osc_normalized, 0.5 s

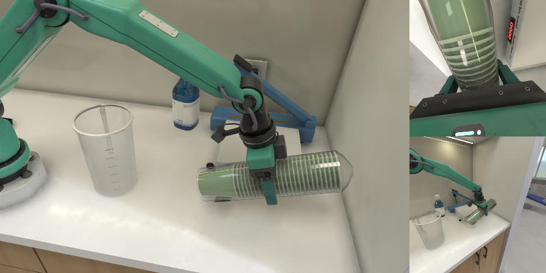R 637 35 105, 34 2 -94, 0 100 2, 76. Camera 566 -431 553, -13 79 -59, 98 18 3

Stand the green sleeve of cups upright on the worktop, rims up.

[0.135, -0.096, 0.241, -0.002, -0.551, -0.013, -0.32]
